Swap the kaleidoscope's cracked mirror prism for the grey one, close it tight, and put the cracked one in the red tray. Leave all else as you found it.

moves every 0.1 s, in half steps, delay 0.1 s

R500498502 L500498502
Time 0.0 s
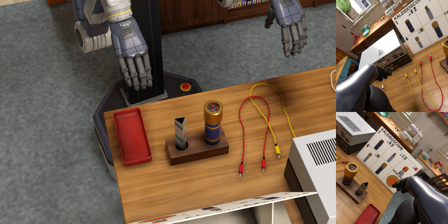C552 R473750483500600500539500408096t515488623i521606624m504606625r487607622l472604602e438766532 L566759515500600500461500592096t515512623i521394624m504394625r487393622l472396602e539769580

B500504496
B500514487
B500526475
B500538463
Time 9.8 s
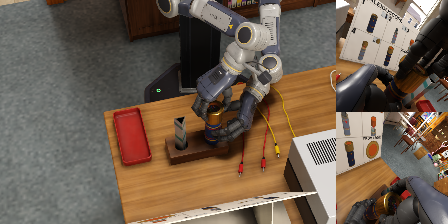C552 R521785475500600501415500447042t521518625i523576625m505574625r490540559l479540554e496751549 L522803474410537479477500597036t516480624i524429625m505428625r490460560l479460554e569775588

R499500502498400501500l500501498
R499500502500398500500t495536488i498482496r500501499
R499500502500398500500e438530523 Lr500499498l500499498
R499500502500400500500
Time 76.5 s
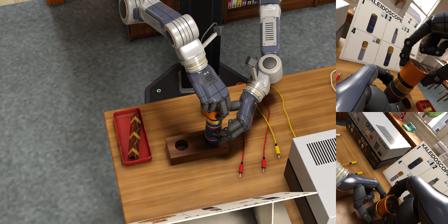C552 R522783475500600500563500422034t516522624i525570625m506570625r490542556l478542551e468762555 L522803475410537480478500598035t515479624i524430625m507428625r490457556l478458551e569775588

R501508504
R501506502
hold
hold
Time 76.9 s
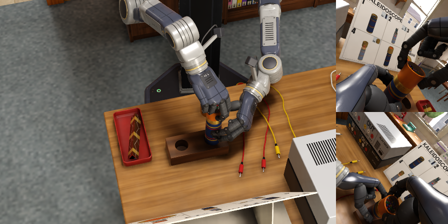C552 R522784475500600500563500422034t516522624i525570625m506570625r490542556l478542551e468763555 L522803475410537479478500598035t515479624i524430625m507428625r490457556l478458551e569775588

Rt503527492i498486496m499488495r500501500
Rt501509498i499495499m500496499
Rt500499500i500501500m500501500r500499500
R501496502t500498500i500502500m501502500r500499500
R501480504t500497500i500503500m500503500
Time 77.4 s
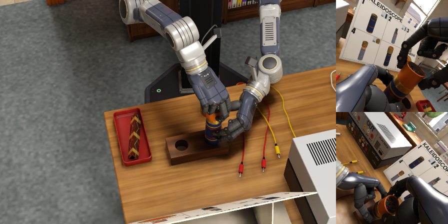C552 R522784475500600500563500422037t516520624i525572626m506571625r490542556l478542551e468763555 L522803475410537480478500598035t515479624i524430625m507428625r490457556l478458551e569775588

R499460504t500497500i500504500m500504500
R500442506t499490500i499511500m500511500r500500503l500498503
R499434513t499487500i499513500m500514500r500499503l501497505
R500452531t499490500r500499507l500499503
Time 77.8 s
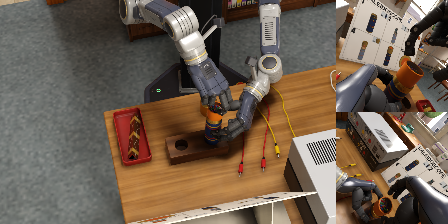C552 R521776475500600500563500422047t516515625i525577626m506577625r490542557l478542551e469761553 L522803475410537480478500598035t515479624i524430625m507428625r490457556l478458551e569775588

R498480548l501499505
R497516567t500499500
R497542582r500500502l501499504
R497560582r500500502
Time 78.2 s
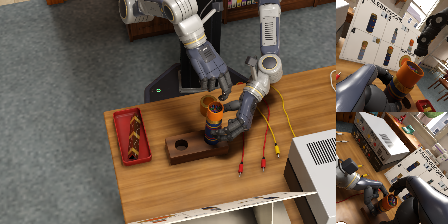C552 R521772485500600500563500422067t515506625i524587626m506588625r490540564l479539558e468764557 L522803475409537480478500598035t515479624i524430625m507428625r490457556l478458551e569775588

R497572575r500500502
R497582565
R497590552
R500594537
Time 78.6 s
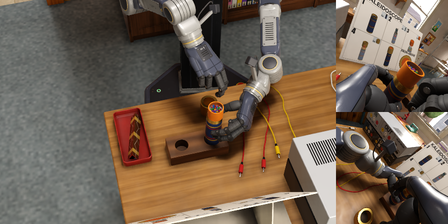C552 R520790503500600500563500422067t515506625i524587626m506588625r490540566l479539559e466773578 L522803475410537479478500598035t515479624i524430625m507428625r490457556l478458551e569775588

R500592525
R500574515
R500550506
R499524502
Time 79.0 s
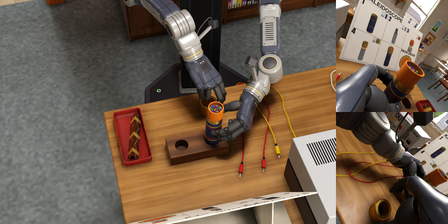C552 R520809507500600500563500422067t515506625i524587626m506588625r490540566l479539559e465776591 L522803475410537479478500598035t515479624i524430625m507428625r490457556l478458551e569775588

R499506502
hold
hold
R501518502
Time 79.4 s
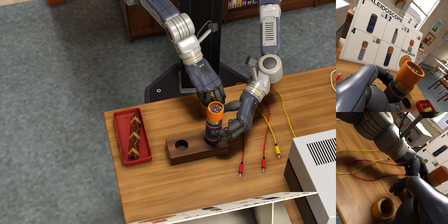C552 R520811507500600500563500422067t515506625i524587626m506588625r490540566l479539559e465776593 L522803475410537480478500598035t515479624i524430625m507428625r490457556l478458551e569774588

R499536502
R499542504
R499538502
R501524502
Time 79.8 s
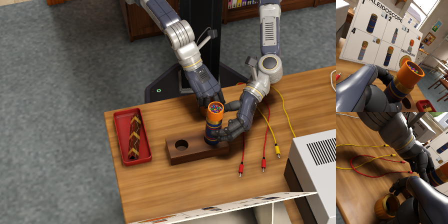C552 R520818508500600500563500422067t515506625i524587626m506588625r490540566l479539559e465776594 L522803475410537480478500598035t515479624i524430625m507428625r490457556l478458551e569775588

hold
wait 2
Rt500508500i500492500m500492500
Rt500511500i500489500m500488500
Rt500511500i500489500m500488500
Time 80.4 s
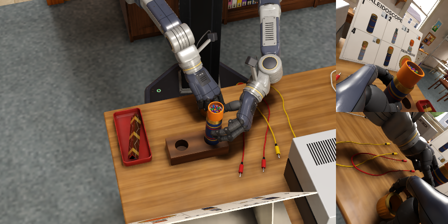C552 R520820508500600500563500422064t515507625i524586626m506586625r490540566l479539559e465776595 L522803475410537480478500598035t515479624i524430625m507428625r490457556l478458551e569775588

Rt500510500i500488500m500488500
Rt500499500i500496500m500499500
Rt501512498i499495499m500495498r500500499l500500499
Rt502527494i498490497m500490496r500500497l500500497
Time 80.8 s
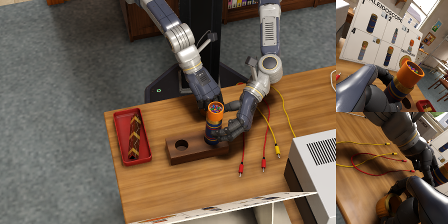C552 R520820508500600500563500422046t515514625i524574626m506575626r490540566l479539559e465776595 L522803475410537480478500598035t515479624i524430625m507428625r490457556l478458551e569774588

Rt503537489i498485496m499485494l501500497
R501488502500498500500t503534490i498484496r500500497
R501470502500490500500t503536489i498481495m500481494r500500497l501501497
R498450501498480501500
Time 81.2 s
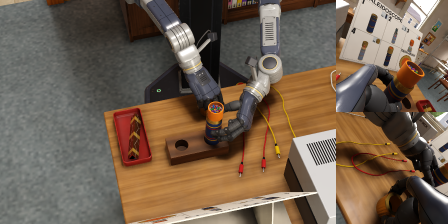C552 R520819508500600500563500423043t515518624i524575625m505575625r490540563l479539557e465776595 L522803475410537480478500598035t515479624i524430625m507428625r490457556l478458551e569775588

R498434499500472500500r500500497l500500498
R499426496500466500500i498481496r500501497l500500498
R497426495500464500500
R495428495500464500500
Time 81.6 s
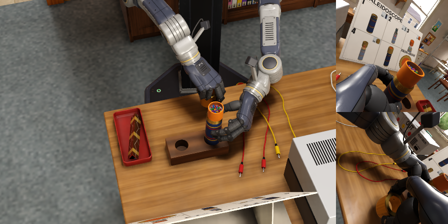C552 R519806507500600499578500437043t515517624i524574625m506575625r490540559l479540554e465775589 L522803475410537479478500598035t515479624i524430625m507428625r490457556l478458551e569775588

R494428493502464499500r500501498l500501498
R491430488502464499500
R489436482500464500500e484474426
R486442477500464500500r499501499l500501499
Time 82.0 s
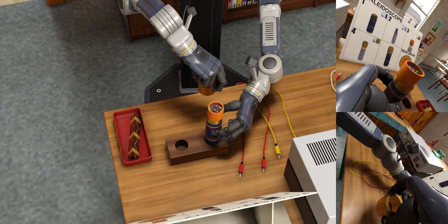C552 R518790505500600500592500461043t515517624i525574625m507575625r490542557l479541551e464772575 L522803475410537480478500598035t515479624i524430625m507428625r490457556l478458551e569775588

R477450467501466502500
R474458457502466499500
R478464450502464499500
R487466445500464500500
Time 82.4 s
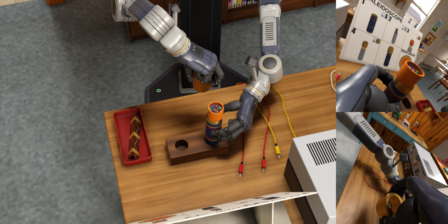C552 R513779497500600500599500487043t515517624i525574625m507575625r490542556l478542551e461765559 L522803475410537479478500598035t515479624i524430625m507428625r490457556l478458551e569774588

R502466446500466500500
R519468447500466500500
R534470449498464501500
R538478455498464501500
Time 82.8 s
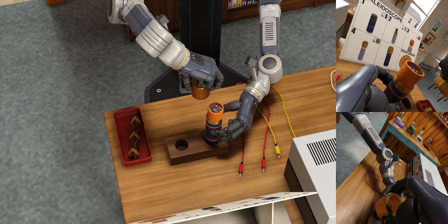C552 R514772485500600500599500515043t515517624i525574625m507575625r490542556l478542551e462751542 L522803475410537479478500598035t515479624i524430625m507428625r490457556l478458551e569774588

R535492462500466500500
R526508474500468500500
R515522486498472499500
R507522494498482499500
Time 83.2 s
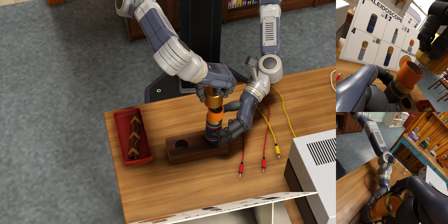C552 R521770476500600501592500538043t515517624i525574625m507575625r490542556l478542551e471734530 L522803475410537480478500598035t515479624i524430625m507428625r490457556l478458551e569774588

R502510499
R499502502
R499500504
hold
